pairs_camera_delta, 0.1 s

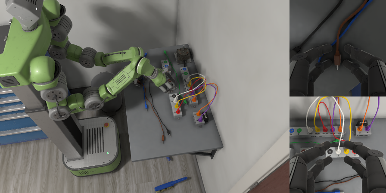R 144 -60 1305, 65 35 67, 14 81 -57, 24, tips 18 -20 147, 18 20 147, -18 21 147, -18 -20 147. L -34 -94 1557, 7 56 83, -73 59 -35, 23, tips 18 20 147, 18 -19 145, -18 -19 147, -18 19 147. Base. Camera 1246, -6 -56 -82

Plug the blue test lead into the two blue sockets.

R: position x=+0 y=+0 z=+0 grip=-1 thumb thumb_x=+0 thumb_y=+0 thumb_z=+0 index index_x=+0 index_y=+0 index_z=+0 middle middle_x=+0 middle_y=+0 middle_z=+0 ring ring_x=+0 ring_y=+1 ring_z=+0 | L: position x=+0 y=+0 z=+1 rotation rx=+0.0 ry=-0.1 rz=+0.0 grip=+6 thumb thumb_x=+0 thumb_y=-1 thumb_z=+0 index index_x=+0 index_y=-7 index_z=+2 middle middle_x=+0 middle_y=-1 middle_z=+0 ring ring_x=+0 ring_y=+0 ring_z=+0 | base forward=+0 left=+0 turn_left=+0.0
